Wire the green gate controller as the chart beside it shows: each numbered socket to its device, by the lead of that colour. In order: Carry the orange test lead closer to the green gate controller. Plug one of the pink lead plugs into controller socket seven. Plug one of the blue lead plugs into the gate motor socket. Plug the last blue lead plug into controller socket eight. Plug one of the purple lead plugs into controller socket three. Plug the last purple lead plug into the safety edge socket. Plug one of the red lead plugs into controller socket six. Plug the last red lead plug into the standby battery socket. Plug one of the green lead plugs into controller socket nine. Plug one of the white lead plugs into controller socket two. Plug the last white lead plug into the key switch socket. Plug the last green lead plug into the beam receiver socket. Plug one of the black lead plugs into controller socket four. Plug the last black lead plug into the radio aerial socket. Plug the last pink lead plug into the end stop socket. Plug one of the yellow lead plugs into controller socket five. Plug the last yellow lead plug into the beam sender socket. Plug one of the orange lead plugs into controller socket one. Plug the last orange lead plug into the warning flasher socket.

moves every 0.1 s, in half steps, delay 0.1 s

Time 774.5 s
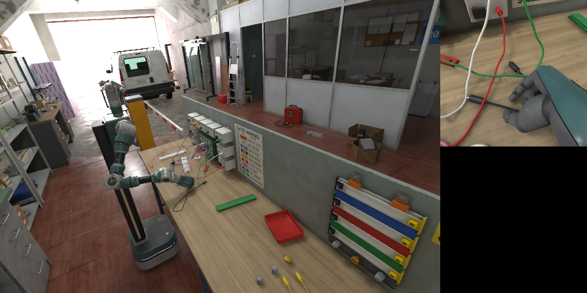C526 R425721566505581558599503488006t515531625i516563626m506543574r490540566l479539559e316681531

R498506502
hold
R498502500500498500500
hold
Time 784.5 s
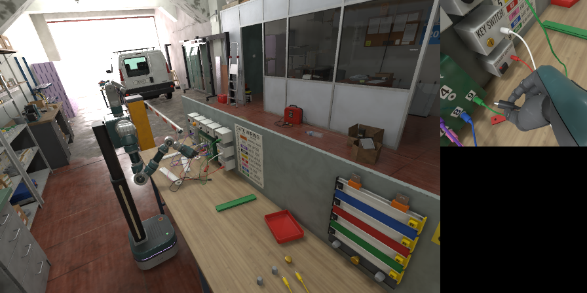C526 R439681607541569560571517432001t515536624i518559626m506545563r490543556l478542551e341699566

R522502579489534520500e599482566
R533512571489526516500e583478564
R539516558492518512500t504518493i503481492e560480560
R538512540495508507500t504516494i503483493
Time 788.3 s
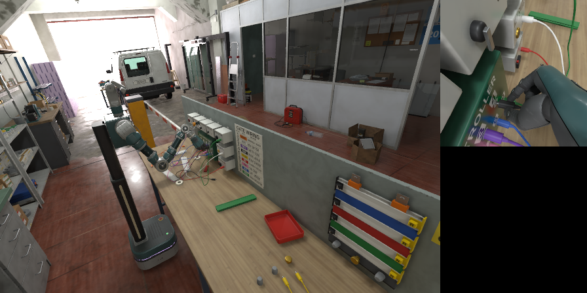C526 R456684628541581541546520413001t515537624i519560626m507545563r490543555l478542551e372691591

R506498509
hold
hold
R503498508t507519493i504478491
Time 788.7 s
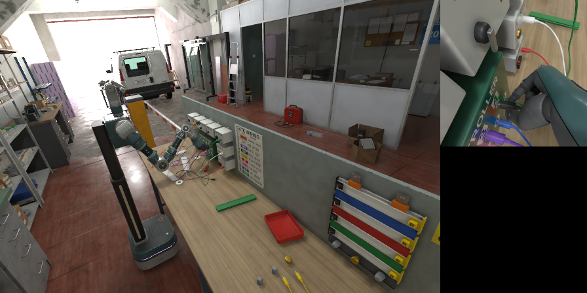C526 R457683629541581541546520413001t513537624i516560626m507545563r490543555l478542551e372691592

hold
R504498509
R504500511
hold
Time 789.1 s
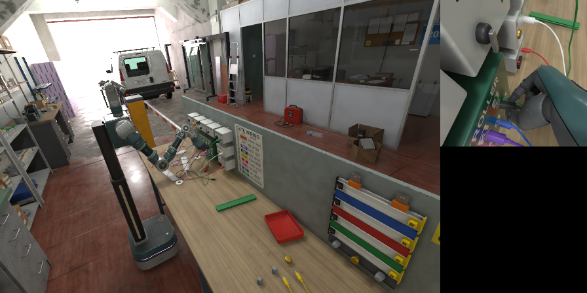C526 R457683629541581541545520413001t513537624i516560626m507545563r490543555l478542551e373691592

hold
R503500508
hold
Rt505515495i503483494
R501500506t502505498i501494498
R499500504t500499500i500501500
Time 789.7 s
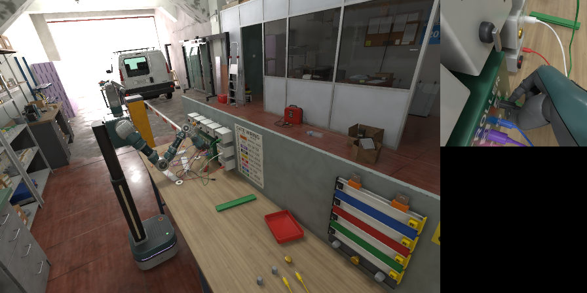C526 R457683629541581541546520413001t514536624i516560626m507545563r490543555l478542551e373691592

Rt500499500i500501500
R498496502t500498500i500501500
R494482501t500498500i500501500
R487466496500500498500t501494500i500504499m500499502r500499501l500499501
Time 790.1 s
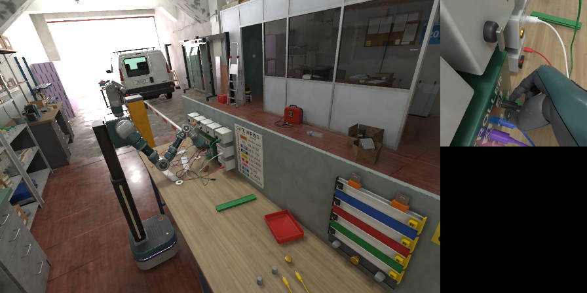C526 R458683630541581541546521414005t514534624i515563626m507545563r490543555l478542551e373691593

R476454488503500493500t501493500i500506499m500501504r500499502e506498489
R464450482506500489500i500504499m500500505r500499505l500499504
R457452475509500484500m500497505r500499504l501499504
R455458476511500480500m500497505r500499507l501499506
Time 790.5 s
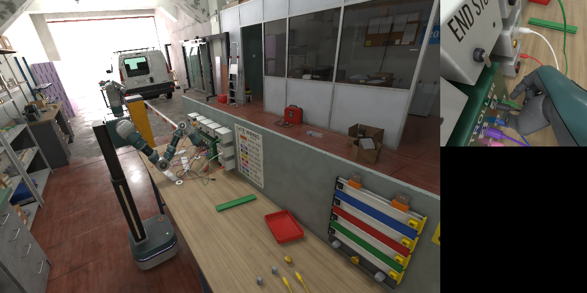C526 R453674627546577544547520414014t514528624i515568625m507545567r490542559l478540553e373690591

R460468479509500482500t501499501m500499505
R469476485508500486500r500499504l500499504
R485486495r500500502l500500502
Rm500501502
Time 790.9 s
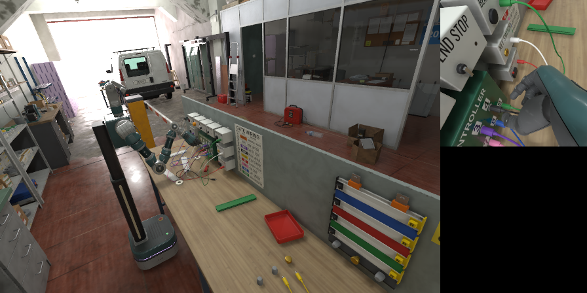C526 R446667623554569548550520416014t515526625i515568625m507543573r490540565l478539559e368694587

R498498502r500500501
hold
B500501500
B500508500
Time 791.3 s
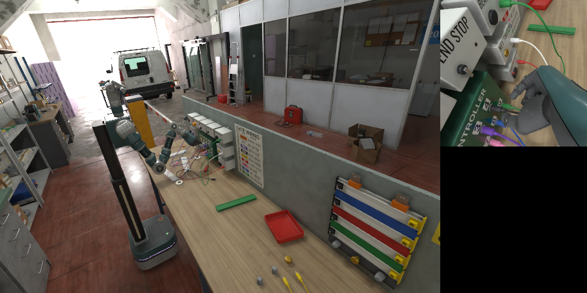C526 R446667623554569548549521416014t515526625i515568625m507544574r490540566l478539559e367694587

B500522501
R495498505 B499539502
B499551503
B499557503
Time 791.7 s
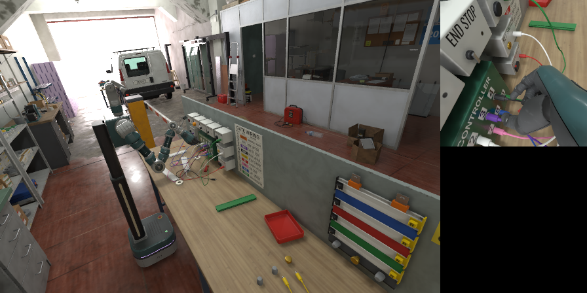C526 R441667632554569549550521416014t515526625i515568625m507544574r490540566l478539560e363694594

B500557502
B499550502
B499539501
B499523501
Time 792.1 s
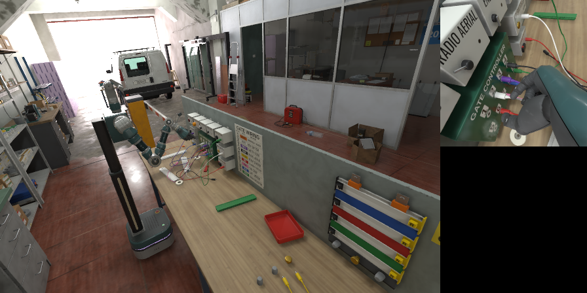C526 R428667654554569549550520416014t515526625i515568625m507544574r490540566l478539560e351694615

hold
hold
hold
hold
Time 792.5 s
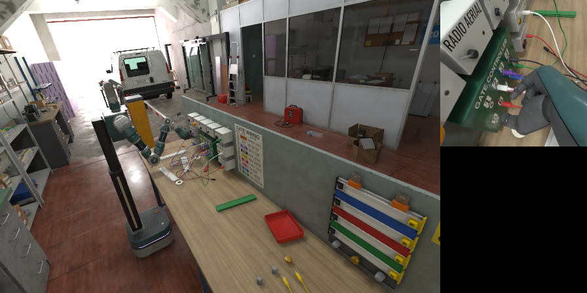C526 R427667656554569549550521416014t515526625i515568625m507544574r490540566l478539560e348694620

hold
hold
hold
hold
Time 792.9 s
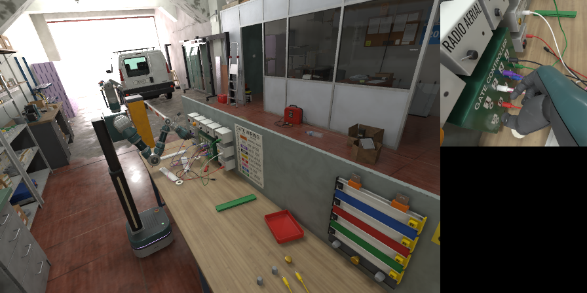C526 R426667657554569549550520416014t515526625i515568625m507544574r490540566l478539560e348694619

hold
hold
R496504478497502496500t500498500i500501501
R494512452495502495500t500496500i500504501
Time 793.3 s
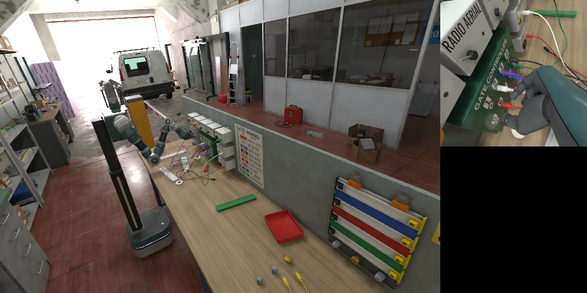C526 R427667656554569549550520416014t515526625i515568625m507544574r490540566l478539560e348694619

R490520423491504494500
R489524404488504490500
R488528397488504490500e439510407
R484532399488506492500e433504410
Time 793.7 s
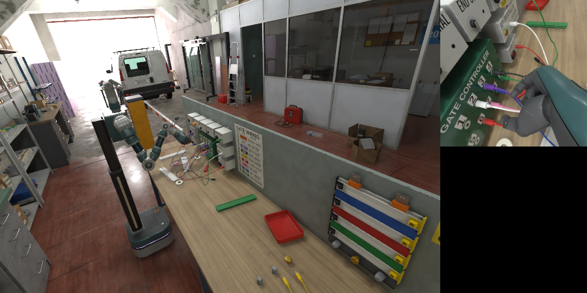C526 R426671639559568543549512414020t515523625i516571626m507544575r490540566l478539560e341696608

R473540407489510496500e424500426
R461548418490512502500e416500442
R448556428489514506500e415498454
R442560435490516510500e414496465
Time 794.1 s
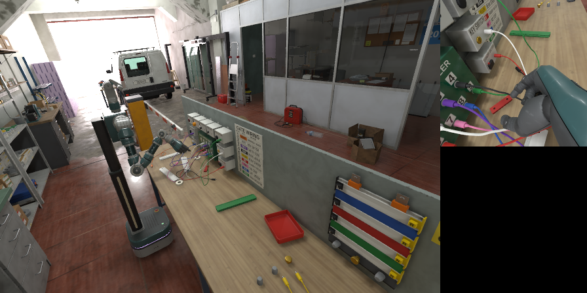C526 R420681620562571534544505410020t515522625i516571626m507544575r490540566l478539560e325697592

R438562440490516512500e414492473
R439564442492516512500e415488477
R443572445492516512500e417486480
R451578452492514512500e425484487
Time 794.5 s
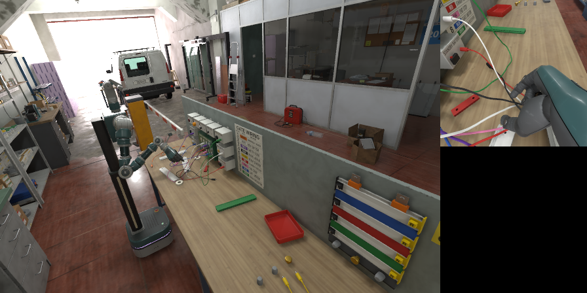C526 R408694606559577522533502406020t515522625i516571626m507544575r490540566l478539560e307695585

R468582469493510507500e440486494
R485582484e463486488
R495568497e483490487
R500546502e495496493
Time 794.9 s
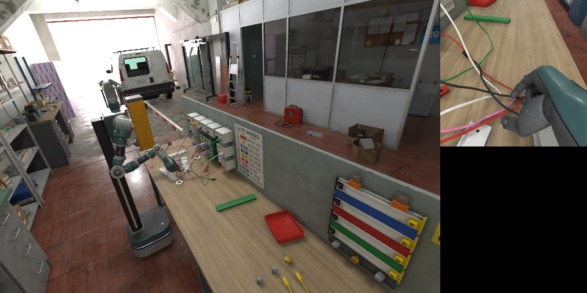C526 R402712600557581516528500404020t515522625i516571626m507544575r490540566l478539560e294692583

R501522504
hold
R498500502500500502500
hold
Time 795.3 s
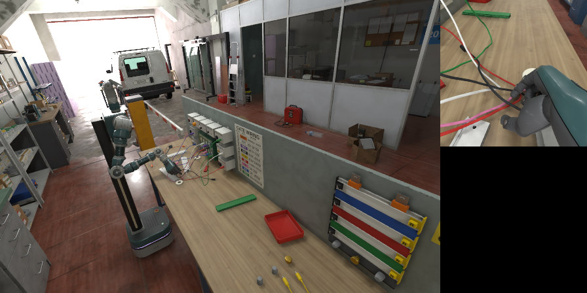C526 R402716600557581516528500404020t515522625i516571626m507544575r490540566l478539560e293692582

hold
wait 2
R500498502
R502498502
hold
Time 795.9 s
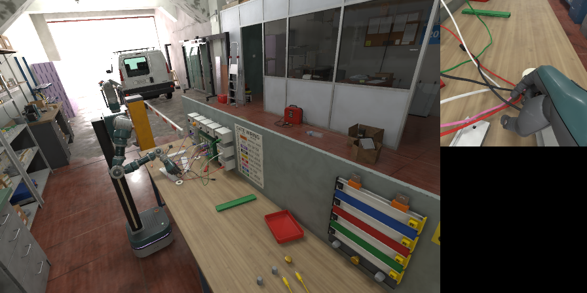C526 R403716600556581516528500404020t515522625i516571626m507544575r490540566l478539560e294692582

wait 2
Rt500507500i500493500
hold
Rt500507500i500493500
Rt500506500i500493500
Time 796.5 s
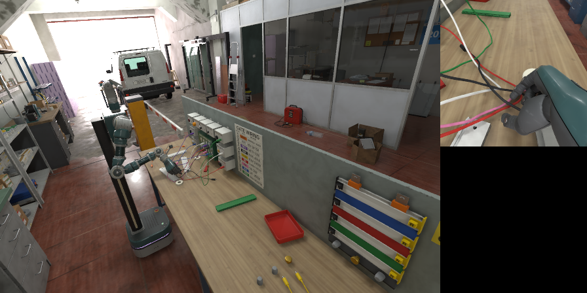C526 R403716600556581516528500404013t515527625i516567626m507544575r490540566l478539560e294692582

Rt500505500i500493500
Rt500505500i501493500
Rt500506500i501493500
Rt500506499i501493499
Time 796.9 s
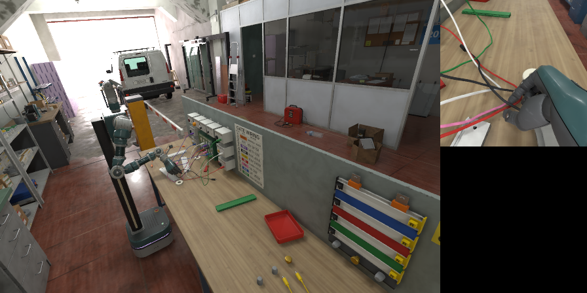C526 R403716600556581516528500404002t515534625i516559626m507544575r490540566l478539560e294692582

Rt500506500i501492499
Rt500505500i501493499
Rt500505500
Rt500507499
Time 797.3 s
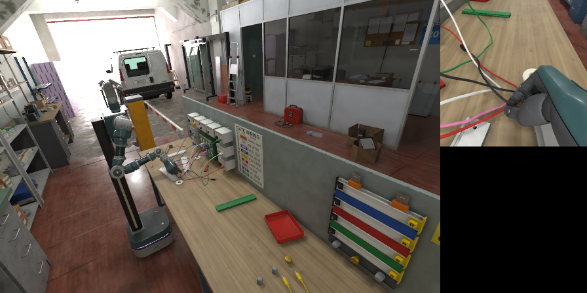C526 R403716600556581516528500404000t515539625i517552626m507544575r490540566l478539560e294692582

Rt500507499i500497499
Ri500496499
Rt501511496i502489496m500500498r500500498l501500499
Rt502517493i503483493m500500497r500500497l501500497
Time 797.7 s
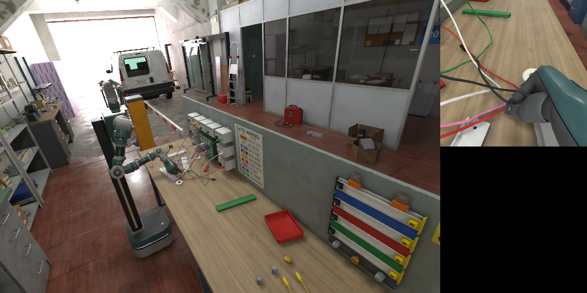C526 R403716600556581516528500404000t515541626i517551626m507544575r490540566l478539560e294692582

R499490496500502500500t502519491i503480491m500500497
R501474484500506500500m500500497r500500497l501500497
R504460467500510498500t502519492m500500497r500500497
R507454450500512498500i502482492m500500497l500500498
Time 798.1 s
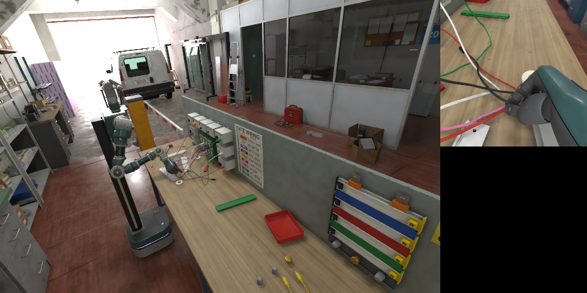C526 R403714599557581515526500403000t514541625i519549625m507544571r490540563l479539556e294692582

R508460433498512500500m500500497r500500497l500500498e516490475
R509476423498508500500m500500497l500500498e508482464
R508494419500504500500m500500497r500501497l500501498e495478462
R508504417500502500500m500500497l500501498e489476463
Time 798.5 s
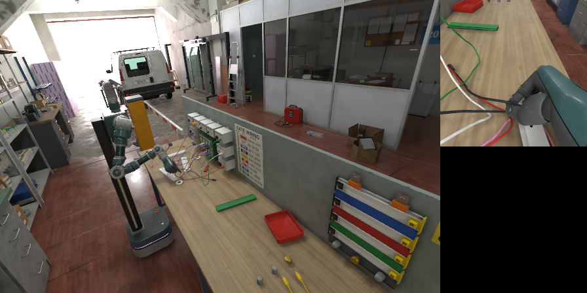C526 R405706585558581511518500402000t513541625i517549625m507544567r490540560l479539554e297690577

R508508417m500500497r500501498e487474464
R508510417r500501498l500501499e488474466
R504514418500498500500m500501498l500501499e486474466
R502514418500496500500r499501499e484472466
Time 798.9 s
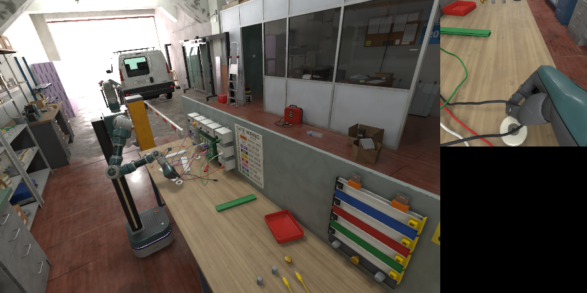C526 R407708568558581510518500402000t513541625i517549625m507544564r490541557l479541552e294685570

R497516417500494498500r499502499e481468465
R491520418498492498500e478462465
R489518429498492500500
R490514443500492500500
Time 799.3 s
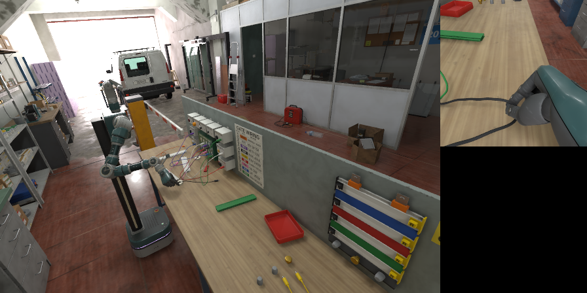C526 R407711550558581513522500402000t514540625i517549625m507545562r490543556l478541551e290679563

R491512459t501523492
R490508475
Rt499525491
hold
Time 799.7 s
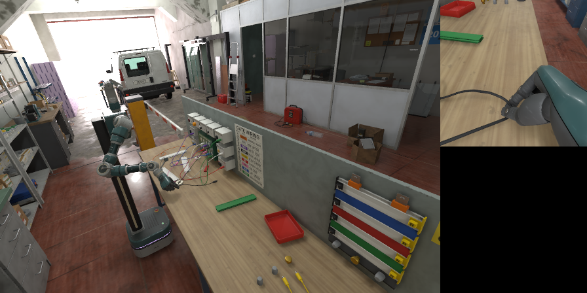C526 R408713544558580516526500404000t519535626i518545623m507545562r490543556l478541551e289675560

hold
R488506490498500502500
hold
hold
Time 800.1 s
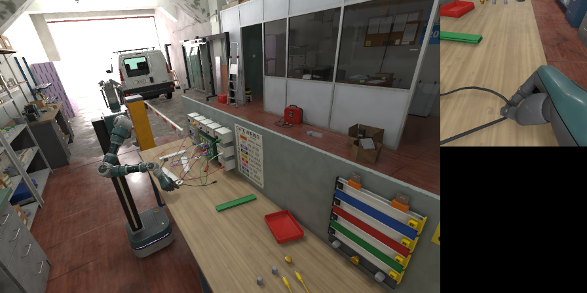C526 R408713543558580516526500403000t521535626i518544623m507545562r490543556l478541551e289675560

hold
R497506505
R507510517
R514526520
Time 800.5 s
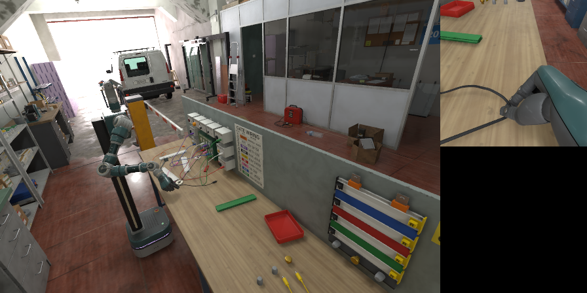C526 R408713544557580515526500403000t521535626i518544623m507545562r490543556l478541551e289675560

R513538518e519518513
R508532513t496516494i501495497m500499503r500499502l500500501e512510508
Rt495500497i498511501m500498507r500499503l500499503e504504501
Rt495489499i497522502m499500508r500498508l500499505
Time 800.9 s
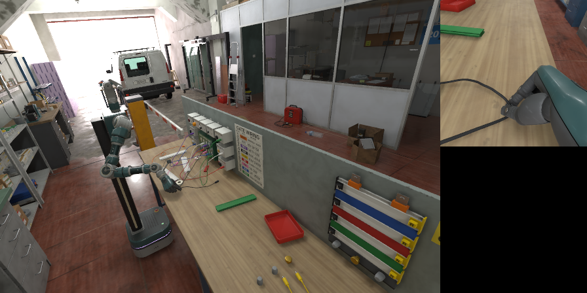C526 R411719546557581515526500403000t520537626i517546624m507545563r490543556l478541551e292679562

Rt496487499i498520501m499500509r500499505l501499504
Rt497487499m500500502
Rt498492499m500500502r500500502l500500502
Rt498496499m500500501l500500502
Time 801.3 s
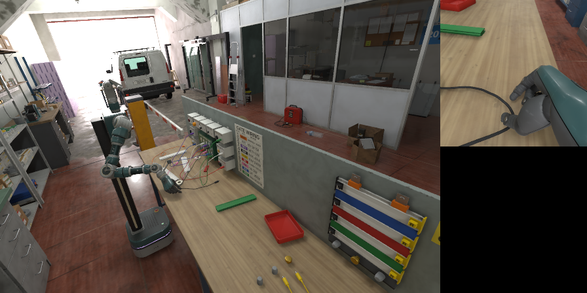C526 R411719547557581515526500403016t516524624i515567625m506544573r490541563l478540556e292679562

Rr500500502
Rt499501500r500500502
R499496504t500502500i500498500r500499502l501499502
R498482502t501509501i500496500
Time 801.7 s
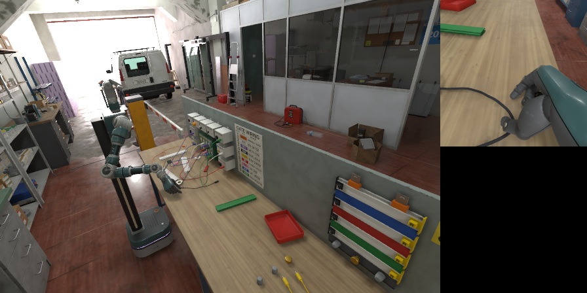C526 R411719547557581515526500403021t514520624i515569625m506544574r490541565l478540558e292679562

R502464502t501501500i500499500
R516450497500496500500t501506499i501494498m500500499r500500499l500500499
R530448495500490502500t499500500i500503500m500500501r500500499l501500500e529468458
R549462489503484504500t499500501r500501500l501500500e548462449
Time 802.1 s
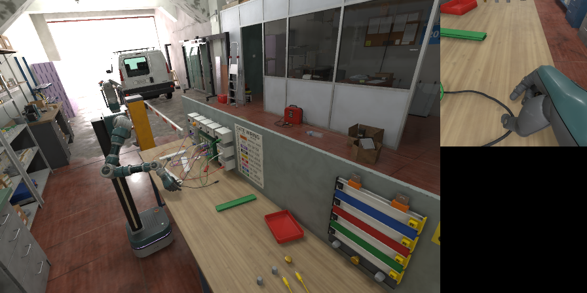C526 R412713547557581516527500404015t515524624i516565625m506544574r490540566l479539559e293677560

R563478487505480503500r500500501l500500501e558462451
R559488489504482501500
R542490495502486502500
R520494498
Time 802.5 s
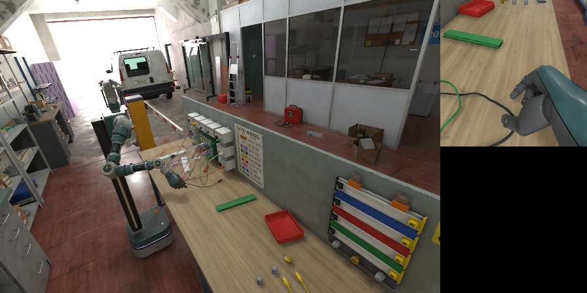C526 R423707544553581524538503408017t515524625i516569625m506544575r490540567l479539560e304670551

hold
hold
R498500502
hold
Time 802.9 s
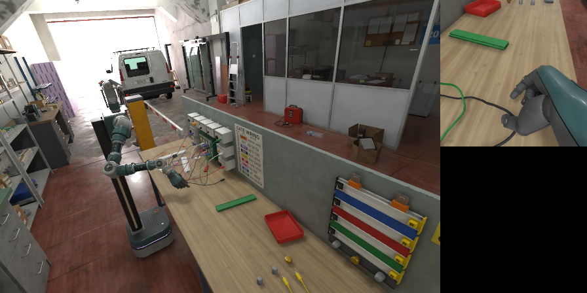C526 R426707544551582526541503409017t515524625i516569625m506544575r490540567l478539560e306669549

hold
hold
R498502502
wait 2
R500498502
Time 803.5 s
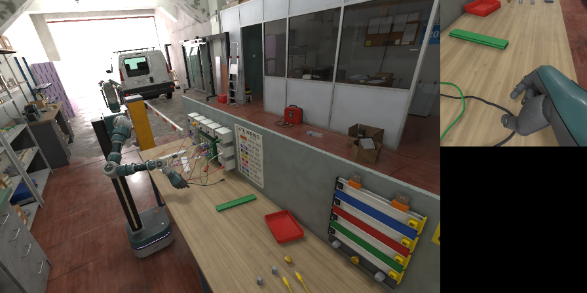C526 R426707544552582526541503409017t515524625i516569625m506544575r490540567l478539560e306669550

hold
R509502504t500507499i499496500
R526512508
R547522512500502498500i500496500
R564530515500504498500r500500499e565516513
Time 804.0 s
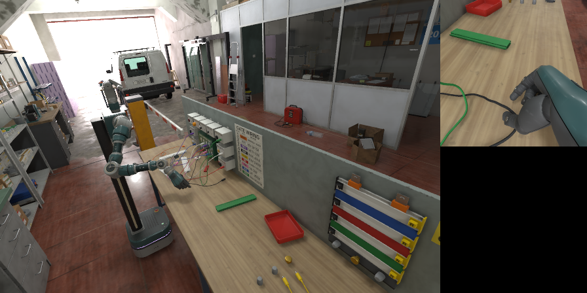C526 R429709545552581526541503409010t515530624i515566625m506544575r490540567l478539560e309670550

R570534518500504498500t501506498i501493498m500500498r500500498l501500498
R572538518500504498500t501500500i500499500m500499500r500500499l501500500
R557538514t501505499i501494499m500500499r500500499l500500499
R532538510t501510497i502490497m500500497r500500497l500500498
